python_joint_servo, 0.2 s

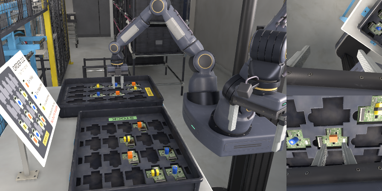R joints 5 35 -27 92 -4 47 63, 462 -408 87, 0 0 -100, -100 -5 0, 34. L joints 18 -18 -28 107 -23 75 -14, 187 484 275, 0 0 -100, 48 -88 0, 110. Torso joints 516. Base. Camera 554 1011 624, -15 -91 -39, -99 16 1
right.servo_j([0.093, 0.605, -0.468, 1.602, -0.074, 0.827, 1.104])
right.gripper.move(0.034)
left.servo_j([0.311, -0.306, -0.486, 1.867, -0.395, 1.309, -0.241])
left.gripper.move(0.110)
torso.move(0.516)
base.move(0.000, 0.000, 0.000)

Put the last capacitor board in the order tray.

right.servo_j([-0.012, 0.531, -0.468, 1.681, -0.129, 0.849, 1.114])
left.servo_j([0.310, -0.305, -0.486, 1.867, -0.395, 1.309, -0.241])
